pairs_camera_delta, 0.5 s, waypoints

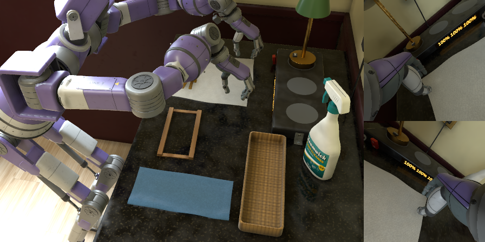R 174 -97 1422, 0 75 66, 97 16 -18, 38, tips 15 21 124, 21 73 125, 4 73 125, -12 74 122. L 230 -243 1588, 0 75 66, -97 -16 19, 38, tips 15 -20 124, 20 -73 126, 4 -74 125, -12 -74 122. Base. Camera 909, 0 -75 -66

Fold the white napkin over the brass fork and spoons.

R: position x=+2 y=+19 z=+14 rotation rx=+0.0 ry=-0.7 rz=-0.7 grip=-1 thumb thumb_x=+0 thumb_y=+0 thumb_z=+0 index index_x=+0 index_y=+0 index_z=+0 middle middle_x=+0 middle_y=-1 middle_z=-1 ring ring_x=+0 ring_y=+0 ring_z=+0 | L: position x=-3 y=+16 z=+16 rotation rx=+0.3 ry=-1.2 rz=-1.2 thumb thumb_x=+0 thumb_y=+0 thumb_z=+0
